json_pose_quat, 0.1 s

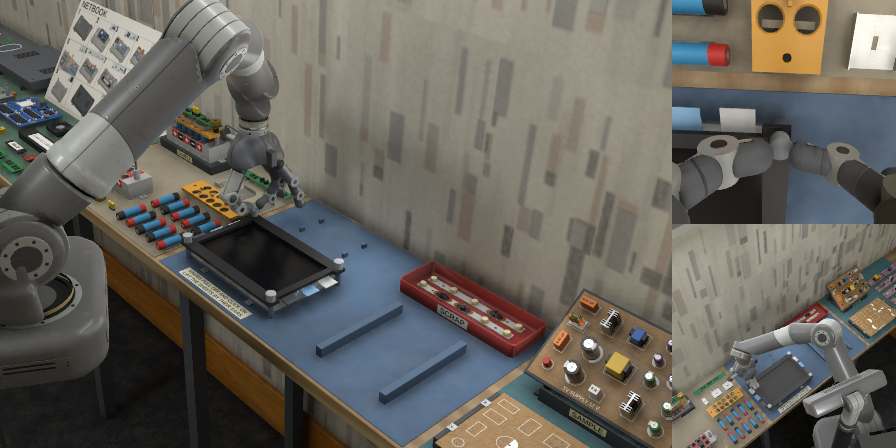R 466 418 54, 0 0 -100, 89 47 0, 10, tips 0 -20 159, 30 95 176, 0 14 161, -30 95 176. Base. Camera 221 -1080 899, 23 83 -50, 97 -25 3
{"arm": {"position": [0.466, 0.418, 0.054], "rotation": [0.001, 0.517, 0.856, 0.000], "gripper": 0.010, "thumb": [0.000, -0.020, 0.159], "index": [0.030, 0.095, 0.176], "middle": [0.000, 0.014, 0.161], "ring": [-0.030, 0.095, 0.176]}, "base": [0.000, 0.000, 0.000]}

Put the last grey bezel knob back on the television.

{"arm": {"position": [0.466, 0.419, 0.057], "gripper": 0.000, "thumb": [0.000, -0.018, 0.157], "middle": [0.000, 0.010, 0.158]}}
